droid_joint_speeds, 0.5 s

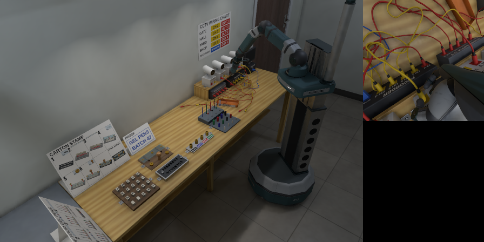R joints 69 61 84 11 -122, 256 -620 134, -26 -75 -60, 59 37 -72, 16, tips 17 25 107, 17 69 108, 6 44 72. Torso joints 778. Base. Camera 1107 1487 1243, -12 -80 -59, -98 20 -6

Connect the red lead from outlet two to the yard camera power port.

[-0.01, -0.29, 0.42, -0.09, 0.15, 0.83, 0.000, 0.000, 0.000, 0.000, 0.000, 0.000, 0.000, -0.001, 0.002, 0.000, 0.000, 0.000, 0.000]
